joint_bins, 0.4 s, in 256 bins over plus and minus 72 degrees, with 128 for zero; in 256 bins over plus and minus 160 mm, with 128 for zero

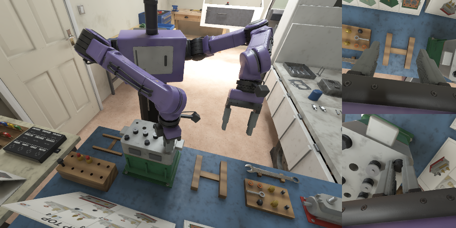R joints 115 -1 54 64 105 87 -77, 565 17 231, 0 0 -100, 98 20 0, 16. L joints 131 49 54 95 89 70 -5, 607 234 339, 42 -19 -89, -41 -91 0, 68. Torso joints 776. Base. Camera 928 -45 701, -75 14 -65, 15 99 3

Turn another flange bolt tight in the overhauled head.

130 126 123 128 134 126 209 0 128 128 128 128 128 128 128 184 129 128 128 128
